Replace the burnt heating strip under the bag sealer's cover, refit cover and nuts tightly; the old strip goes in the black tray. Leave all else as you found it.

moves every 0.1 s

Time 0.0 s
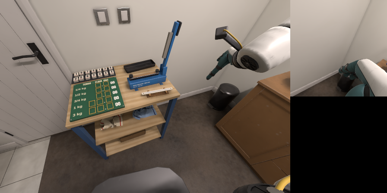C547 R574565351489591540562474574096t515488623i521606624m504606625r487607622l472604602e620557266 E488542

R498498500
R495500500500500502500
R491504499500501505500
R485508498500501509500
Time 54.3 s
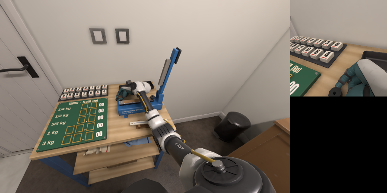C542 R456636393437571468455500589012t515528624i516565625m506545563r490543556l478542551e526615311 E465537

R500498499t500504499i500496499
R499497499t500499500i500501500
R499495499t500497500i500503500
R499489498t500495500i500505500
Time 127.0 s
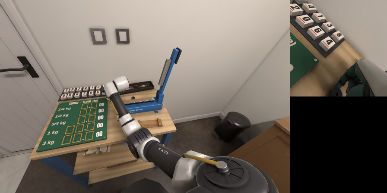C542 R456636393500600500457500590012t516527624i516564626m506544569r490540561l479540555e499613303 E465537

R500489498m500500497r500500497l500500498
R500484497499500500500
R502476494m500500497r500501497l500501498
R505469489499500499500
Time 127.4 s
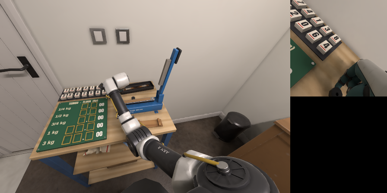C542 R456630392500600500457500590012t515527624i516564626m506544566r491540559l479540553e499611304 E465537

R509464482499500499500m500500497l500501498
R512461475499501500500r499501499
R515463468499501500500
R516467464
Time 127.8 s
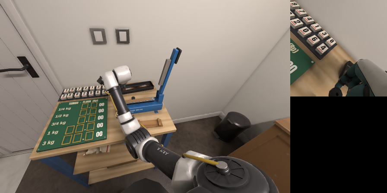C542 R462615382500600499458501591012t515527624i516564626m507544564r490542557l478541551e498612302 E465537

R516476464500501500500m500501499r500501499l500501499
R514485467501501500500
R511493472
R508497479
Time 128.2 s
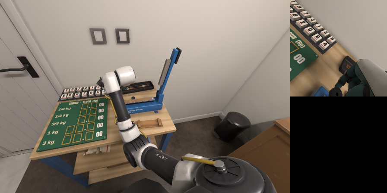C542 R467610370499600500459500591013t515527624i516564626m507545563r490542556l478542551e497616296 E465537

R504500486500500500500
R502500493
hold
hold
hold
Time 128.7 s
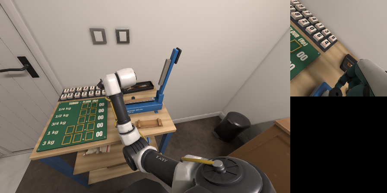C542 R468610368499600500459500591013t515527624i516564626m507545563r490542556l478542551e497618294 E465537

hold
R499500499
R498503499
R498505498
R499504498
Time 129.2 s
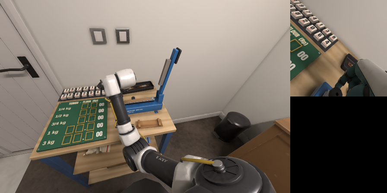C542 R467612368499600500459500591013t515527624i516564626m507545563r490542556l478542551e497618293 E465537

R500504498
R500504499t501512498r500501500
R500504499
R500503499
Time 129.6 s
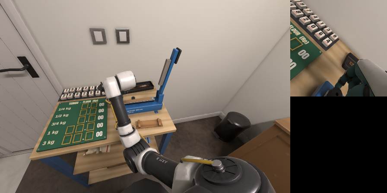C542 R467614368499600500459500591013t515527624i516564626m507545563r490543556l478542551e498619292 E465537

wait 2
Rt501509498i501491497
Rt500503499i500497499
Rt500499500i500501500
Rt500497500i500503500
Rt500495500i500505500
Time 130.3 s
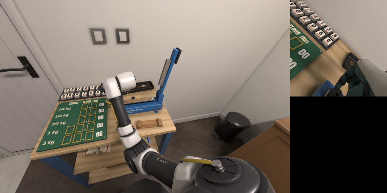C542 R467615368499600500459500591015t515525625i515565626m507545563r490543556l478542551e498619292 E465537

Rt500496500
Rt500499500i500503500m500499503r500499502l500499501
Rt500501500m500499507r500500504l501497503
R498499498t500502500m500498507r500498506l500499504
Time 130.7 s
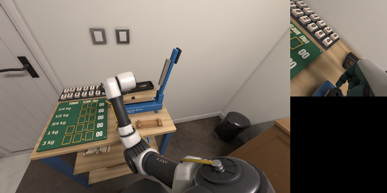C542 R467615368499600500459500591021t515522625i515570626m507544564r490543557l478541551e498619292 E465537

R493498494m500499507r500499503l500499503
R488497490500500499500m500500502r500497504l500499506
R491497484m500500502r500498503
R499498483m500500502r500499503
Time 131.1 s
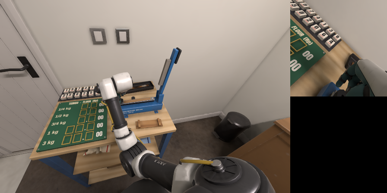C542 R464614365500600500459500591019t515523625i515570626m507543571r490540563l478539558e494619288 E465537

R510499492r500500502
R517498505m500500502
R523498510m500501501r500500502
R526498510i498497499
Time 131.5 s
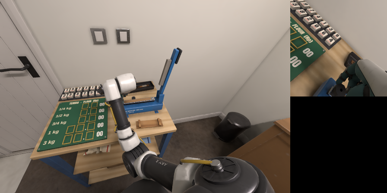C542 R470614365500600500459500591022t515523625i516577626m507543574r490540565l478539559e499621290 E465537

R514499516i499492499
R496498524i500491499
R482498515i500498500
R478498498
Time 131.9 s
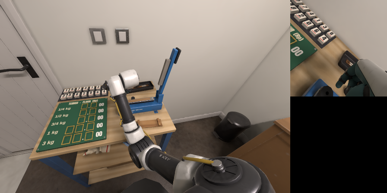C542 R470614372500600500459500591018t515523625i515568625m507544574r490540566l478539559e501619296 E465537

R476499489
R476498488t505503500i500501500
R488499480t508508499
R504499473t506510499
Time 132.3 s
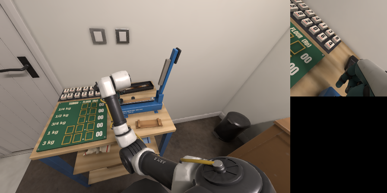C542 R463614368500600500459500591020t515522625i515569625m507544574r490540566l478539559e493618291 E465537

R517499482t501503500
R521497499t499500500
R523498509t498498500
R526499510
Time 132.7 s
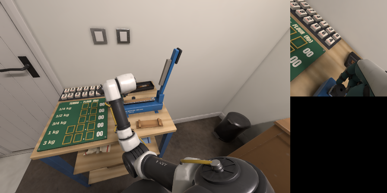C542 R469614365500600500459500591021t516525624i516577626m507544574r490540566l478539559e499621290 E465537

R514499517i499491499
R496498524i500491499
R482497515i500498500
R478498498
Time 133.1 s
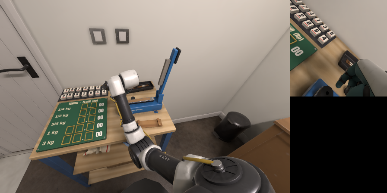C542 R470615372500600500459501591017t515524624i515568625m507544574r490540566l478539559e501619296 E465537

R476498489i500501500
R476498488t506503500i500501500
R488499480t509507500
R504499473t507509500
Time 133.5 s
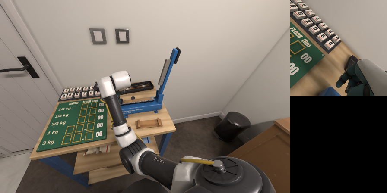C542 R463614367500600500459500591020t515522624i515569625m507544574r490540566l478539559e493618291 E465537

R517499483t502503500
R521498499t499500500
R524498508t498499500
R526499509
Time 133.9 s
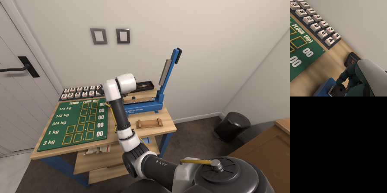C542 R468614365500600500459500591020t516525624i516575626m507544574r490540566l478539559e499621290 E465537

R514499517i499491499
R496498524i500491499
R482498515i500498500
R478499498
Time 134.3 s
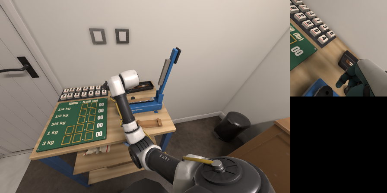C542 R471615372500600500459500591017t515524624i515568625m507544574r490540566l478539559e501619296 E465537

R476498489i500501500
R475498488
R487499480t509507500
R504499473t507509499
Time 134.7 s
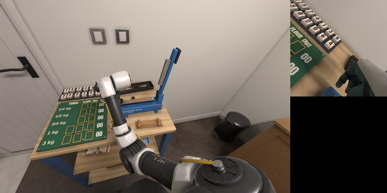C542 R462615369500600500459500591022t513520625i515569625m507544574r490540566l478539559e493618291 E465537

R517499483t502503500
R521498500t499500500
R524498508
R526499509t498499500
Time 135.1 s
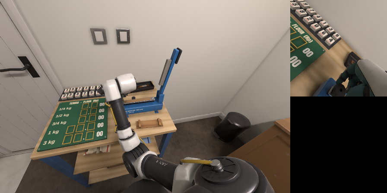C542 R468615365500600500459500591020t516525625i516575626m507544574r490540566l478539559e499621290 E465537

R514499516i499492499
R496498524i500491499
R482497515i500498500
R478498498
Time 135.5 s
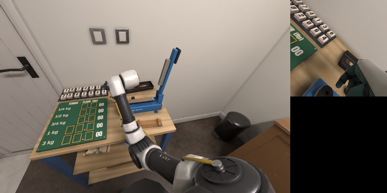C542 R470615372500600500459501591017t515524625i515568625m507544574r490540566l478539559e501619296 E465537

R475499489i500501500
R476498488t506502500i500501500
R487499480t509507500
R504499473t507509499
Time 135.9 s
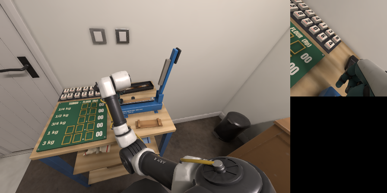C542 R462615367500600500459500591020t515522625i515569625m507544574r490540566l478539559e493618290 E465537

R517499483t502503500
R521498500t499500500
R524498509
R526499509
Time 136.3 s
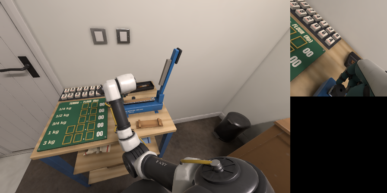C542 R468615365500600500459500591020t516525624i516575626m507544574r490540566l478539559e499621290 E465537

R514499516i499492499
R496498524i499491499
R482497515i500498500
R478498498
